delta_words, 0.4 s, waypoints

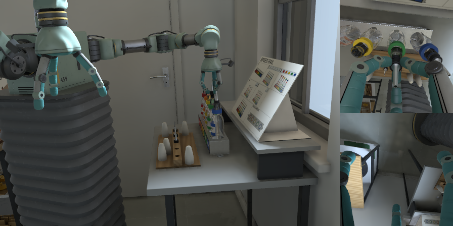R -246 116 640, 0 100 0, 34 0 94, 142, tips 0 -82 147, 71 41 147, -71 41 147. L 174 259 1273, 0 100 0, 60 0 -80, 17, tips 0 16 146, 15 -9 146, -15 -9 146. Base. Camera 516, -2 27 96, 100 7 0

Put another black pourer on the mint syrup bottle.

R right 0 tipaway 0 L down 27 close 15t500491495i488507493m512507493 B500500500
